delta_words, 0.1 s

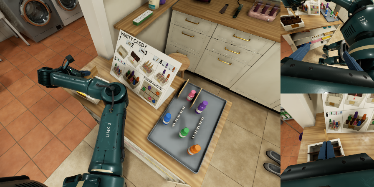R -292 529 469, 38 65 66, 87 -2 -49, 3. L -606 359 35, 80 59 12, 24 -13 -96, 110. Base. Camera 1542, -1 84 54, 100 1 0

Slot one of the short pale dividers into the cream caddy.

R left 48 down 7 away 23 ccw 1 tipleft 1 close 2 L right 0 B500500500
